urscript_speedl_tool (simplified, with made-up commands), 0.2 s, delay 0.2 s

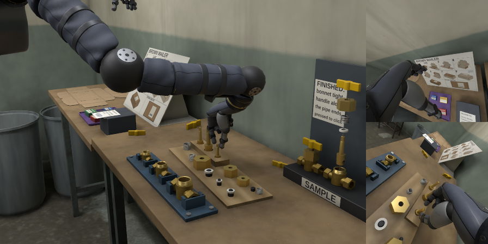R 87 379 1020, -3 100 5, -49 -6 87, 10, tips 15 29 124, 16 64 126, 6 44 74, -10 40 66, -21 39 60. L -215 21 1492, 0 100 0, -48 0 -88, 96, tips 15 12 123, 21 -106 124, 4 -106 125, -13 -107 122, -28 -104 102. Base. Camera 448, -1 30 95, 100 3 0

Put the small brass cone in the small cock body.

right: speedl(in_tool([0.000, 0.003, 0.005, 0.00, 0.00, 0.00]), a=5)
right: rq_move(230)
right: set_thumb([0.000, 0.000, 0.000])
right: set_index([0.000, 0.000, 0.000])
right: set_middle([0.000, 0.000, 0.000])
right: set_ring([0.000, 0.000, 0.000])
right: set_little([0.000, 0.000, 0.000])
left: speedl(in_tool([0.000, 0.000, 0.000, 0.00, 0.00, 0.00]), a=5)
left: rq_move(0)
left: set_thumb([0.000, 0.000, 0.000])
left: set_index([0.000, 0.000, 0.000])
left: set_middle([0.000, 0.000, 0.000])
left: set_ring([0.000, 0.000, 0.000])
left: set_little([0.000, 0.000, 0.000])
set_base([0.000, 0.000, 0.00])
